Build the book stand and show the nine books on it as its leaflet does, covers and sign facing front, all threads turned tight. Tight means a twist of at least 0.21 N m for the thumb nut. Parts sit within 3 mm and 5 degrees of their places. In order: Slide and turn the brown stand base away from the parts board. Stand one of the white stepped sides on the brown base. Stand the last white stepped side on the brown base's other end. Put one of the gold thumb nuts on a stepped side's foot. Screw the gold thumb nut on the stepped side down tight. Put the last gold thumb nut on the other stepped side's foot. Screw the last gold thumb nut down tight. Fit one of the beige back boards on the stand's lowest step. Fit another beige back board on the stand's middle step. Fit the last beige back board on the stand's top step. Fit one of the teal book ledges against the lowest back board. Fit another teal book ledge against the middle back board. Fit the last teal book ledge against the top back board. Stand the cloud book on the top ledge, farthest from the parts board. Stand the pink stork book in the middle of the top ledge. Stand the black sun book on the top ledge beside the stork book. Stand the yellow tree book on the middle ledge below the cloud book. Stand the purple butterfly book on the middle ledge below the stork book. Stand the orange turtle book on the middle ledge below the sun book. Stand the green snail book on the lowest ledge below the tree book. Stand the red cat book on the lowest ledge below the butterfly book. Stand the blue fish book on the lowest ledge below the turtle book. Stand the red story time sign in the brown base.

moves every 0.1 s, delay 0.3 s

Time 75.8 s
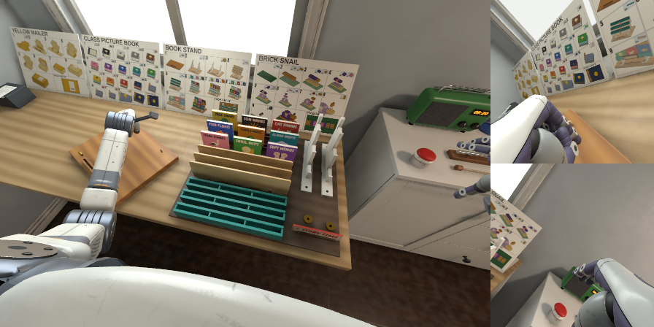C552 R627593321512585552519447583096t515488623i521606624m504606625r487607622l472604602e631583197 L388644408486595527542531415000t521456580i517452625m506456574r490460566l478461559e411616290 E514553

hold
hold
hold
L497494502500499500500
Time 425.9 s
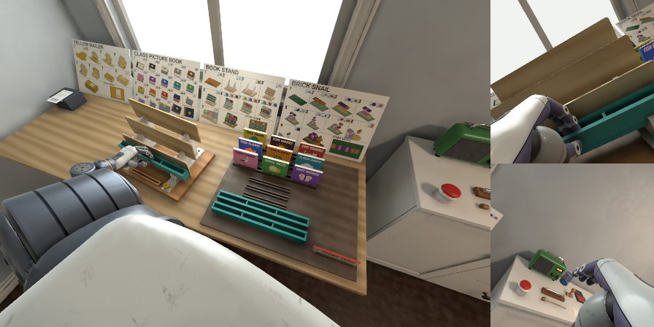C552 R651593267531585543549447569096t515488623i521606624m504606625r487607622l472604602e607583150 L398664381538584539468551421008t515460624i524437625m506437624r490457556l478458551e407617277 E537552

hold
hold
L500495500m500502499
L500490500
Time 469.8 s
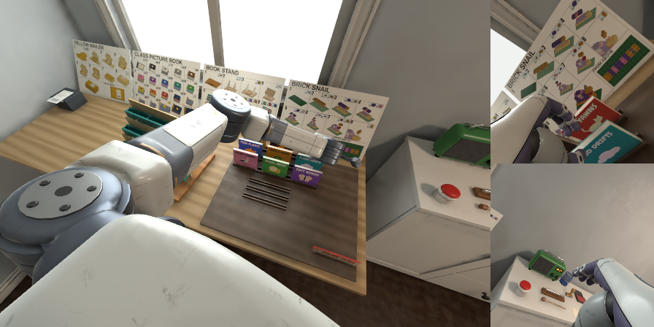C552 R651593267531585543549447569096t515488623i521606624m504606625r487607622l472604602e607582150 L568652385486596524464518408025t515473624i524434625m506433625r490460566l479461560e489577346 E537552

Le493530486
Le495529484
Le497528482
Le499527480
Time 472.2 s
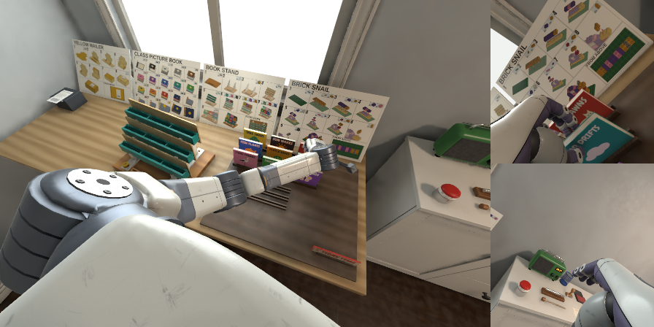C552 R651593267531585543549447569096t515488623i521606624m504606625r487607622l472604602e607582150 L568660385487596524464518408016t515468624i524437625m506437625r490460566l479461560e488615318 E537552

Lt500499500i500501500m500501500
Lt501491497i499502499m500502498r500500499l500500499
Lt502483495i499504498m500505497r500500497l500500497
Lt502480493i499508497m499508496l501500497
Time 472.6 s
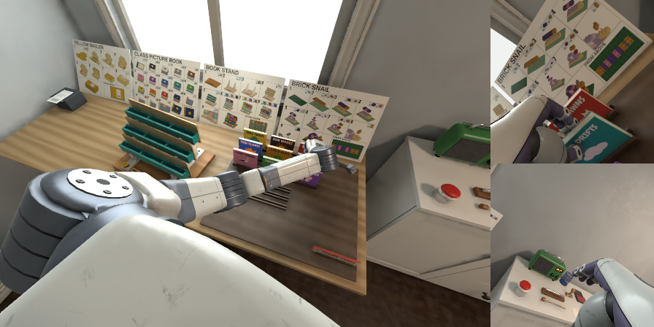C552 R651593267531585543549447569096t515488623i521606624m504606625r487607622l472604602e607582150 L568661385487596524464518408010t515467625i524442625m506442626r490460566l479461560e488615318 E537552

Lt502482494m499509496r500500497
Lr500500497l501499497
hold
Lr500500497l500500498
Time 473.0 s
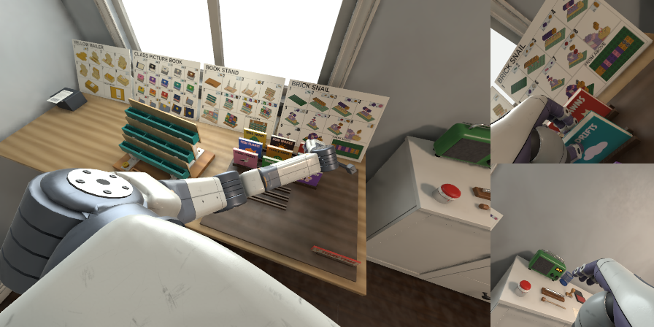C552 R651593267531585543549447569096t515488623i521606624m504606625r487607622l472604602e607582150 L568661385487596524464518408008t515464624i524442625m506442625r490460564l479461557e488615318 E537552

Lr500500497l500500498
L500494500
L500485500r500499497l500499498
L500472500
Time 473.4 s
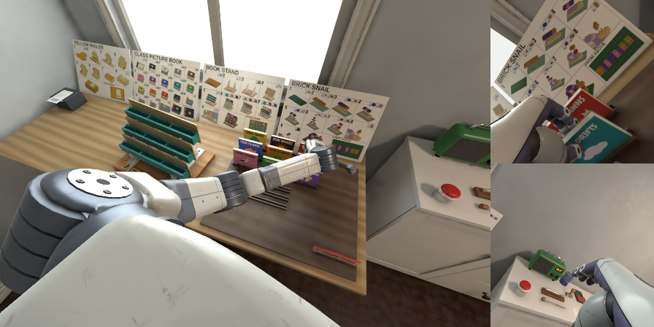C552 R651593267531585543549447569096t515488623i521606624m504606625r487607622l472604602e607582150 L568661385487596524464518408007t515464624i524442625m506442625r490460560l479461554e488615318 E537552

L500460500
L500452500i498509497r500499499l500499499
L498450500e499490512
L495453502500501500500
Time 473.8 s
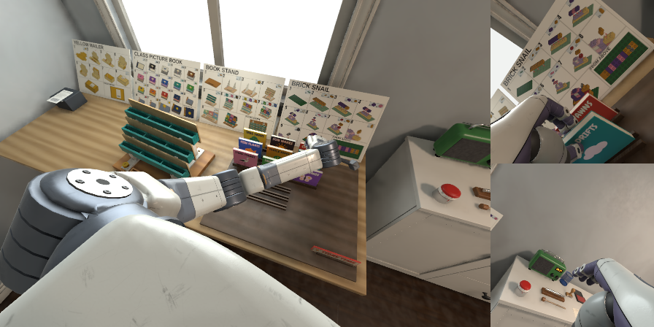C552 R651593267531585543549447569096t515488623i521606624m504606625r487607622l472604602e607582150 L568654385487596524464519408007t515464624i524442625m506442625r490459557l479460552e488615319 E537552

L491460504r499499499
L483466508
L474467512e480491518
L463470516500501500500e470492520
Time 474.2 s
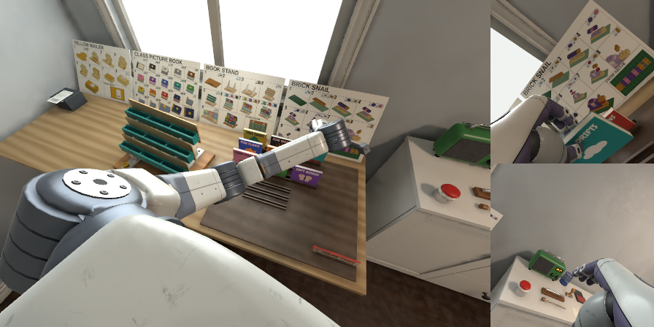C552 R651593267531585543549447569096t515488623i521606624m504606625r487607622l472604602e607582150 L567635385488596525464519409007t515464624i524442625m506442625r490458556l478459551e487612323 E537552

L455474520e463495518
L448481521
L447485521499501500500
L445488521
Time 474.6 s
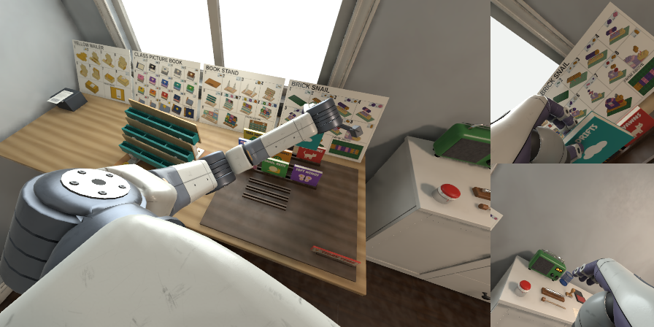C552 R651593267531585543549447569096t515488623i521606624m504606625r487607622l472604602e607583150 L555623390488596525463519409007t515464624i524442625m506442625r490458556l478459551e480609329 E537552

L445488520500502500500
L445489518
L445489517500501499500
L444488517e452489501
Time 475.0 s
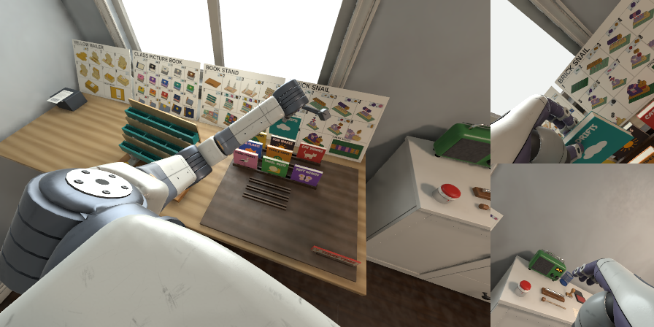C552 R651593267531585543549447569096t515488623i521606624m504606625r487607622l472604602e607582150 L534616398489596524462518409007t515464624i524442625m506442625r490458556l478459551e463608333 E537552

L444488517499501500500e452487499
L444488516e453486497
L444489514500501500500
L443489513500501500500
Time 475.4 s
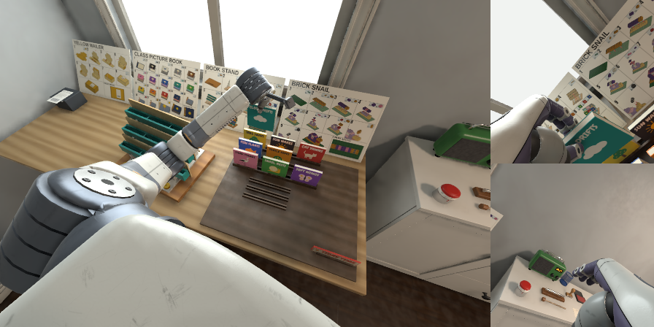C552 R651593267531585543549447569096t515488623i521606624m504606625r487607622l472604602e607583150 L512612405490596525460519410007t515464624i524442625m506442625r490458556l478459551e444606333 E537552

L444489512
L443488512500501499500t501483493r500499500l500499500
L443488511500501499500
L442488511500502500500
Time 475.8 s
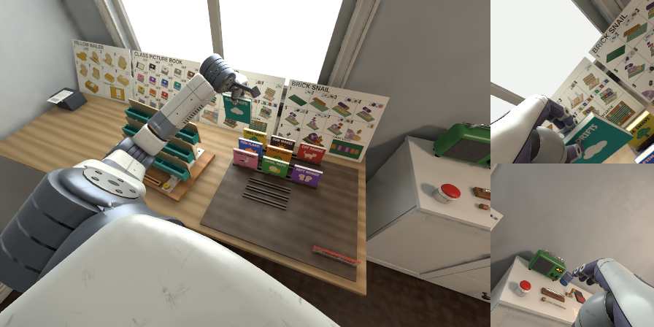C552 R651593267531585543549447569096t515488623i521606624m504606625r487607622l472604602e607582150 L489608410490596525459519411007t515464624i524442625m506442625r490458556l478459551e426600331 E537552

L443489510
L442489509499501500500
L443489508
L443489508500501500500
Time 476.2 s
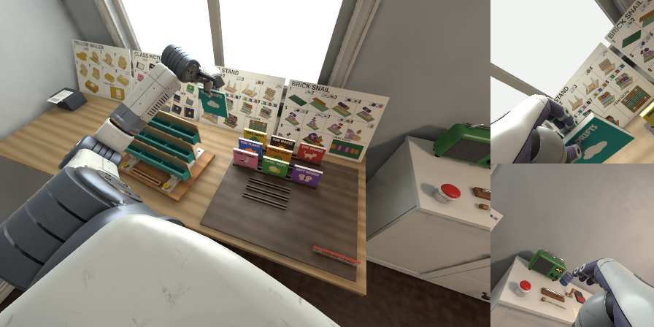C552 R651593267531585543549447569096t515488623i521606624m504606625r487607622l472604602e607582150 L467603414491596525457519412007t515464624i524442625m506442625r490457556l478458551e410593325 E537552

L442489507
L442489506500501500500
L442488505
L442488505500501500500
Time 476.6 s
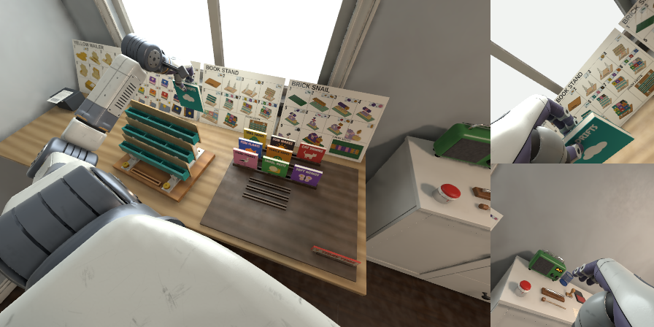C552 R651593267531585543549447569096t515488623i521606624m504606625r487607622l472604602e607582150 L444599417492597525456519412007t515464624i524442625m506442625r490457556l478458551e401588319 E537552

L442489504500501500500
L441490504
L443490503499501500500
L443495503
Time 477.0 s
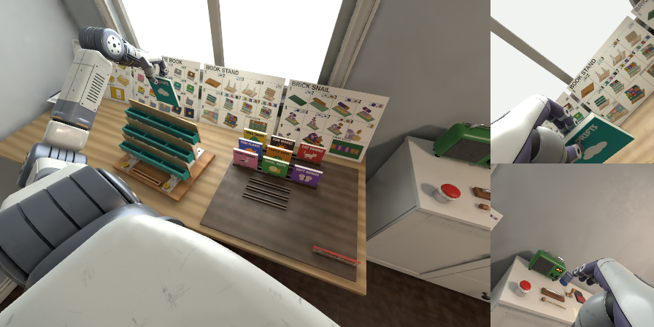C552 R651593267531585543549447569096t515488623i521606624m504606625r487607622l472604602e607582150 L420594419493597525455519413007t515464624i524442625m506442625r490457556l478458551e397587315 E537552

L443503502500501500500
L449516501
L463530500
L477537500
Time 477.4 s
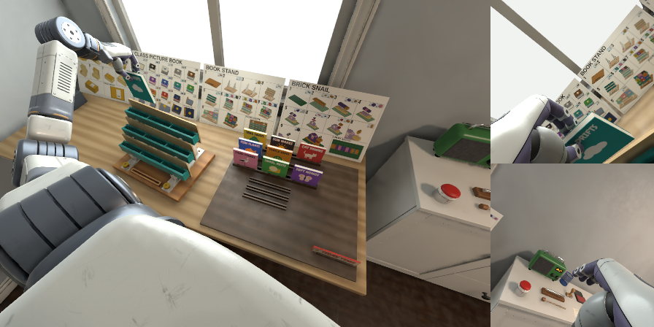C552 R651593267531585543549447569096t515488623i521606624m504606625r487607622l472604602e607582150 L397592420494597524454519413007t515464624i524442625m506442625r490457556l478458551e396584315 E537552

L490533501
L497520501
L500509500
hold
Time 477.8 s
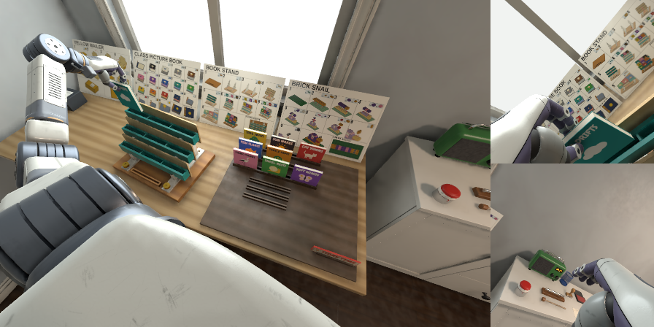C552 R651593267531585543549447569096t515488623i521606624m504606625r487607622l472604602e607582150 L383603420495597524453519414007t515464624i524442625m506442625r490457556l478458551e396585315 E537552

hold
hold
hold
hold
